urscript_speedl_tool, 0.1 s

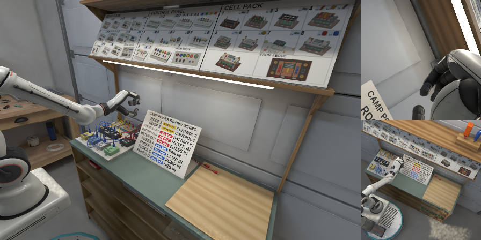R -217 327 894, 77 46 45, 7 -76 64, 10, tips 25 45 155, 25 89 156, 9 62 105, -14 57 94, -30 56 84. Base. Camera 662, 3 40 91, 100 -6 0

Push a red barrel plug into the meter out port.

speedl(in_tool([-0.142, -0.022, -0.005, -0.07, -0.29, -0.52]), a=5)
rq_move(238)
set_thumb([0.000, 0.000, 0.000])
set_index([0.000, 0.000, 0.000])
set_middle([0.000, 0.000, 0.000])
set_ring([0.000, 0.000, 0.000])
set_little([0.000, 0.000, 0.000])
set_base([0.000, 0.000, 0.00])
